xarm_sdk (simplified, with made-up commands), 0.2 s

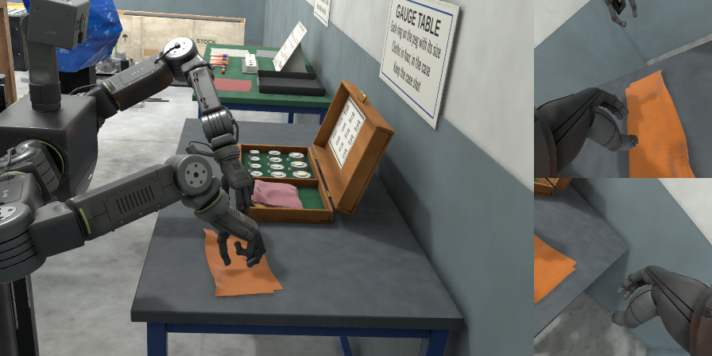R 492 -341 162, 1 0 -100, 100 10 1, 28, tips 13 19 104, 19 60 105, 5 59 106, -8 34 55, -18 33 50. L 481 -28 114, 0 1 -100, -59 81 0, 36, tips 13 -15 105, 20 -63 105, 5 -64 105, -8 -34 55, -18 -33 50. Base. Camera 466 -1231 703, 7 92 -39, 100 -5 7
right.set_servo_cartesian([491.7, -340.7, 162.2, 179.7, 0.1, 95.5])
right.set_gripper_position(294)
right.move_thumb(12.7, 19.3, 104.5)
right.move_index(19.5, 60.0, 105.5)
right.move_middle(5.4, 59.4, 105.5)
right.move_ring(-8.4, 33.9, 55.2)
right.move_little(-18.1, 32.9, 49.6)
left.set_servo_cartesian([481.2, -28.5, 113.9, 179.8, 0.4, -143.7])
left.set_gripper_position(379)
left.move_thumb(12.7, -15.1, 104.9)
left.move_index(19.7, -63.5, 105.4)
left.move_middle(5.3, -63.7, 105.5)
left.move_ring(-8.4, -33.7, 55.4)
left.move_little(-18.0, -33.1, 49.5)
base.move(0.0, 0.0, 0.0)

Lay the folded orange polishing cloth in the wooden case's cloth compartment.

right.set_servo_cartesian([491.6, -340.7, 162.3, 179.7, 0.1, 95.5])
right.set_gripper_position(293)
right.move_index(19.8, 60.4, 105.8)
right.move_middle(5.4, 59.4, 105.6)
right.move_ring(-8.4, 33.9, 55.3)
right.move_little(-17.9, 32.8, 49.3)
left.set_servo_cartesian([486.4, -43.9, 102.5, 179.9, 0.4, -154.2])
left.set_gripper_position(381)
left.move_thumb(12.9, -14.8, 104.9)
left.move_index(19.7, -63.6, 105.4)
left.move_middle(5.3, -63.7, 105.4)
left.move_ring(-8.4, -33.8, 54.8)
left.move_little(-17.8, -33.1, 49.7)
base.move(0.0, -0.2, 0.0)
